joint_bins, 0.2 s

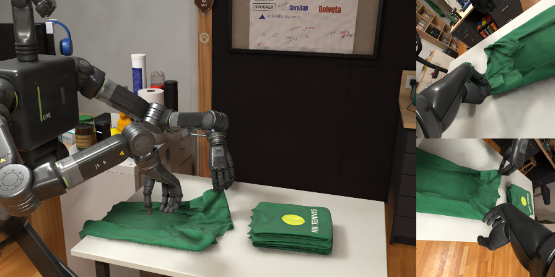R joints 57 35 -50 95 67 -86 -24, 491 -155 942, -1 -26 -97, 37 90 -24, 37, tips 15 21 124, 21 72 125, 4 73 125, -13 73 122, -28 75 109. L joints 51 26 -42 72 69 -71 -45, 572 139 890, 8 3 -100, -37 93 0, 0, tips 16 -45 122, 21 -57 126, 4 -53 124, -13 -48 122, -27 -50 110. Torso joints 336. Base. Camera 982 -1191 1531, -30 90 -32, 95 32 0

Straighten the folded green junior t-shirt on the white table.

125 123 128 126 125 135 131 98 128 128 128 128 128 128 128 128 128 128 128 128 128 128 128 128 129 128 128 129 128 127 0 128 128 128 128 128 128 128 128 128 128 128 128 128 128 128 128 128 128 128
